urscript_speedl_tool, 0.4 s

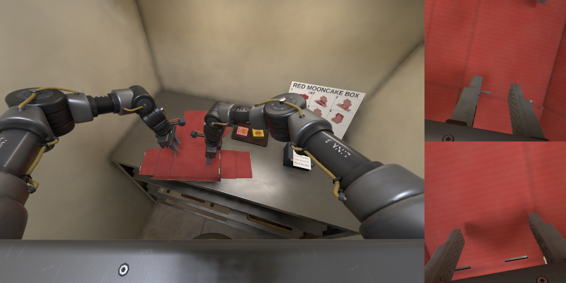R -18 707 422, -14 99 0, 3 0 100, 78. L -166 641 430, 27 96 -1, -3 0 -100, 32. Base. Head 0 54. Camera 1592, 0 81 58, 100 0 0

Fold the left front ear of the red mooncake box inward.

speedl(in_tool([0.024, 0.052, 0.007, 0.04, 0.39, 0.00]), a=5) # right
rq_move(31) # right
speedl(in_tool([-0.072, 0.190, -0.035, 0.02, -0.27, 0.00]), a=5) # left
rq_move(255) # left
set_base([0.000, 0.000, 0.000])
set_head([0.00, 0.00])
